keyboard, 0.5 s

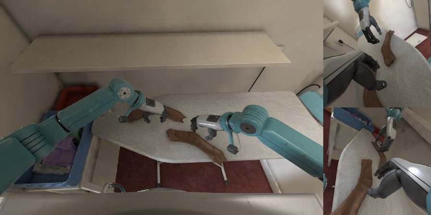R 163 544 258, 0 100 -1, -77 1 63, 44, tips 15 17 124, 21 76 126, 4 76 125. L -28 544 320, 0 100 1, -99 0 -13, 43, tips 15 -18 124, 21 -76 125, 4 -76 126. Base. Head 0 54. Camera 1503, 0 81 58, 100 0 0

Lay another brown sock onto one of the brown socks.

R> a58 f1 w66 q7 x1 L> a52 f1 w35 q11
